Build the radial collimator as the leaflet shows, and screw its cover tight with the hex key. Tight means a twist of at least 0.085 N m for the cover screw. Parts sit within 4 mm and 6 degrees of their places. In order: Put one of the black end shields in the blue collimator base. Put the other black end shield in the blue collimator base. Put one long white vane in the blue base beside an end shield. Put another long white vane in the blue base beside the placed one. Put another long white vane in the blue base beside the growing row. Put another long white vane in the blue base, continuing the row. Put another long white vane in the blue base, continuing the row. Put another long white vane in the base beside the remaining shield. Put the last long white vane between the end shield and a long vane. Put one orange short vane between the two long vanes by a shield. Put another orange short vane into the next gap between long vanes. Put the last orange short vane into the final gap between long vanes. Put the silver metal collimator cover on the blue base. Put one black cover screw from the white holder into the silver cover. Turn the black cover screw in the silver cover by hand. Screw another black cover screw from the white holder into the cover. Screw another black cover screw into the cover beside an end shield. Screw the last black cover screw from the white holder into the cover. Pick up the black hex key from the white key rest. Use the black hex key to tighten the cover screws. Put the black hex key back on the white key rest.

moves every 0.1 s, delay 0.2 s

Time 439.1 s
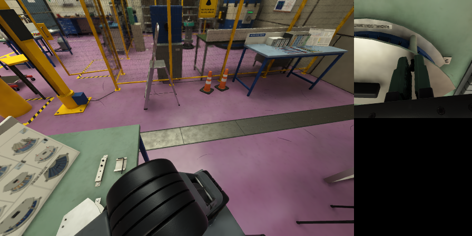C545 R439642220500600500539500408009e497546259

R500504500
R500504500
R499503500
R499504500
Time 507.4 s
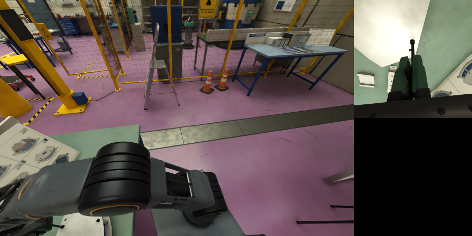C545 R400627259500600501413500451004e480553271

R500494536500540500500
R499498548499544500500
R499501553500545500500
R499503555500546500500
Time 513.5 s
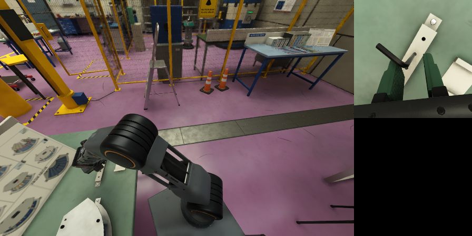C545 R399654321473591531574499567030e478556291

R498501499505537503500
R499501499505534502487
R499501499503527502500
R499500499502519501470
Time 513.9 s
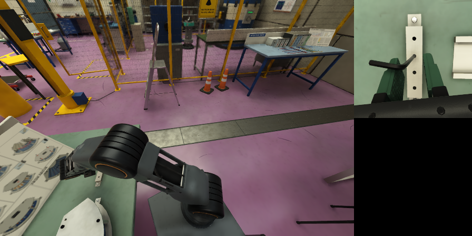C545 R399654320491588547598499520030e471561287

R500500499501510500500
hold
hold
hold
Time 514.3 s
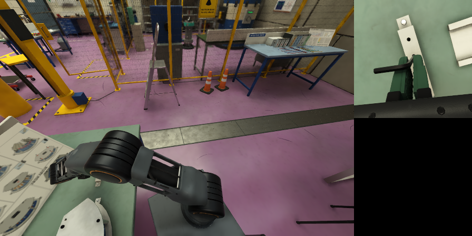C545 R398654320499587550600499502005e469564286

hold
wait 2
R500490501
R501482501499500500500
R506483501494502495500
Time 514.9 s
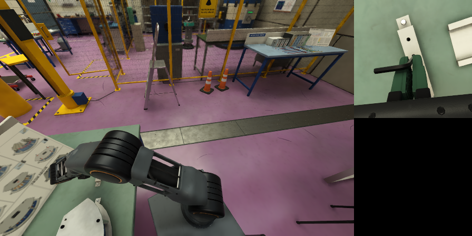C545 R399653320499587550600499502004e469563286

R513490503489504489500
R518496505484506483500
R522499505480508481500
R522499504476507482500
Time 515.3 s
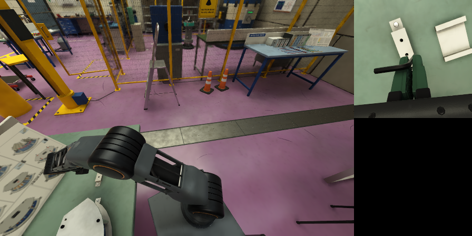C545 R403648321515592536599485498004e470563290

R521499503473506485500
R520499502471505490500
R519499502470504493500
R518501502469503496500
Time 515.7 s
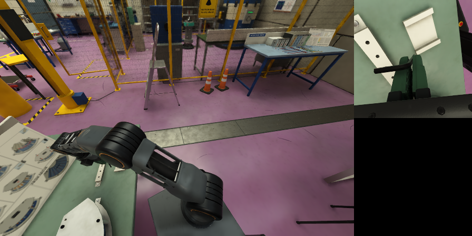C545 R412647322537593497593463501004e468568299

R516504502469503500500
R515508503470503506500
R515511503471503510500
R514512502472503512500
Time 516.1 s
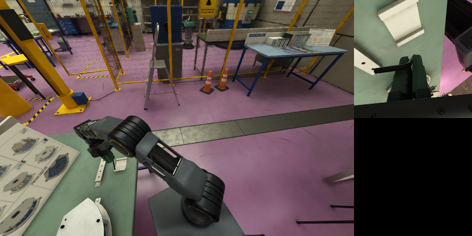C545 R419648323536582455593467514004e470573310

R513512502472503512500
R512511502473503512500
R510511502476502511500
R507513502485501506500
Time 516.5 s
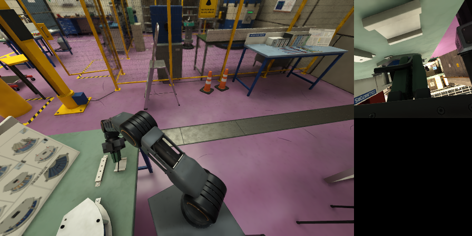C545 R425653324520560423598492519004e472578320

R504514501494501502500
R502509500
hold
hold
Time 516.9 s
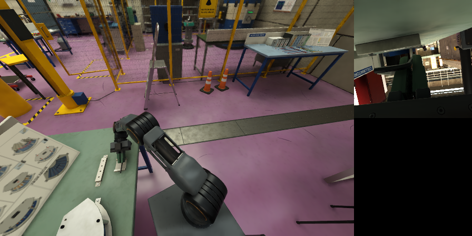C545 R427658324515550415598500518004e472583324

hold
R500501500
R500503501
R500505501
R500506500
R500506499
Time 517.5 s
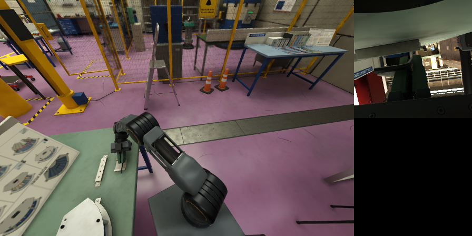C545 R427659325515550415598500518004e472584325

R500505500
R500504500
R500500500
R500499500
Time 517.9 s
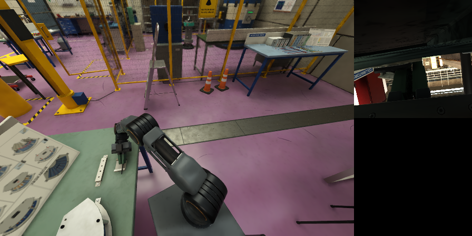C545 R427661325516550415598500518004e471586325

hold
hold
hold
hold
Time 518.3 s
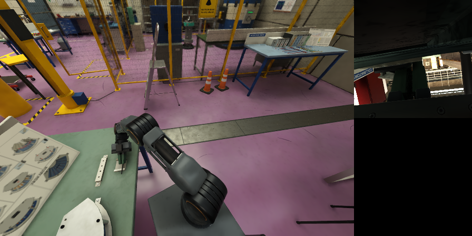C545 R427661325515550415598500518004e472585325

R500500500500500500512
hold
hold
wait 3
R500495500499500500524
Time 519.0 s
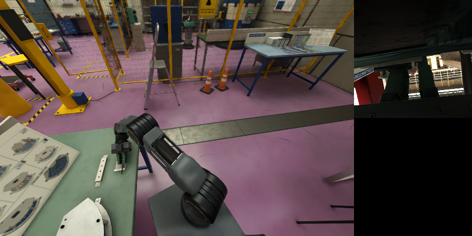C545 R427661325515550415598500518016e472585325

R500486501
R500477502
R500470505
R499464508
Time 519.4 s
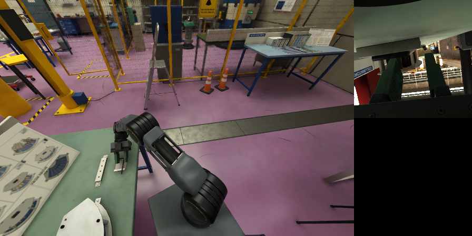C545 R427656325515550415598500518040e473582324

R498460512
R498463512
R498472510
R499482506
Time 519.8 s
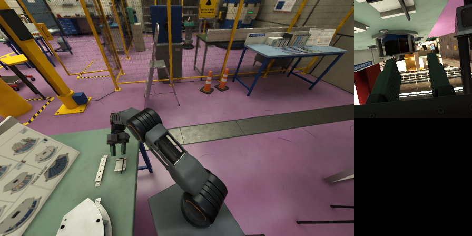C545 R426640329515550415598500518040e476576323

R500492503
hold
hold
hold
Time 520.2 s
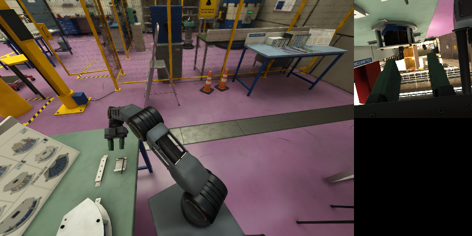C545 R426635331516550415598500518040e477576323

hold
hold
hold
hold
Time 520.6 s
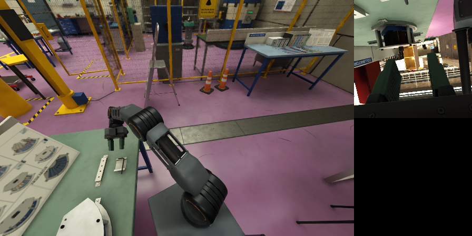C545 R426635331516550415598500518040e477576323

hold
hold
hold
hold
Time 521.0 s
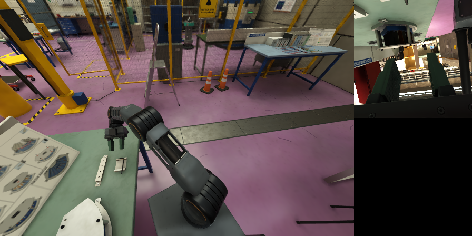C545 R426635331516550415598500518040e477576323

done
